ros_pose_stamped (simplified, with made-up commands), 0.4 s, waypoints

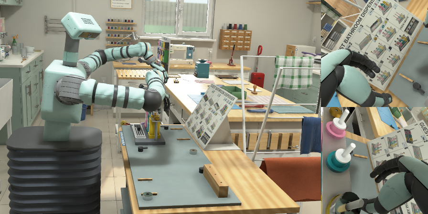R 488 110 166, 0 0 -100, 71 70 0, 43, tips 12 16 104, 20 71 105, 5 72 105. L 501 318 273, 0 -1 -100, -94 34 -1, 41, tips 13 -13 104, 20 -66 106, 6 -66 105. Base. Camera 155 -1682 631, 17 96 -24, 99 -17 5
right_pose: {position: {x: 0.4877, y: 0.1101, z: 0.1661}, orientation: {x: 0.386, y: 0.922, z: 0.000, w: 0.001}}
right_gripper: {position: 0.0425}
right_thumb: {thumb_x: 0.0119, thumb_y: 0.0163, thumb_z: 0.1041}
right_index: {index_x: 0.0201, index_y: 0.0712, index_z: 0.1050}
right_middle: {middle_x: 0.0054, middle_y: 0.0716, middle_z: 0.1055}
left_pose: {position: {x: 0.5010, y: 0.3182, z: 0.2730}, orientation: {x: -0.574, y: 0.819, z: -0.004, w: 0.000}}
left_gripper: {position: 0.0405}
left_thumb: {thumb_x: 0.0128, thumb_y: -0.0126, thumb_z: 0.1044}
left_index: {index_x: 0.0199, index_y: -0.0660, index_z: 0.1059}
left_middle: {middle_x: 0.0057, middle_y: -0.0656, middle_z: 0.1054}
base: {forward: 0.0000, left: 0.0000, turn_left: 0.000}

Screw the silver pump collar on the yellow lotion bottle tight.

right_pose: {position: {x: 0.4545, y: 0.0979, z: 0.1652}, orientation: {x: 0.393, y: 0.920, z: -0.002, w: 0.003}}
right_gripper: {position: 0.0549}
right_thumb: {thumb_x: 0.0115, thumb_y: 0.0043, thumb_z: 0.1039}
right_index: {index_x: 0.0201, index_y: 0.0707, index_z: 0.1050}
right_middle: {middle_x: 0.0053, middle_y: 0.0718, middle_z: 0.1055}
left_pose: {position: {x: 0.4998, y: 0.3174, z: 0.2739}, orientation: {x: -0.571, y: 0.821, z: -0.004, w: 0.002}}
left_thumb: {thumb_x: 0.0127, thumb_y: -0.0127, thumb_z: 0.1045}
left_index: {index_x: 0.0199, index_y: -0.0660, index_z: 0.1058}
base: {forward: -0.0002, left: 0.0000, turn_left: 0.000}
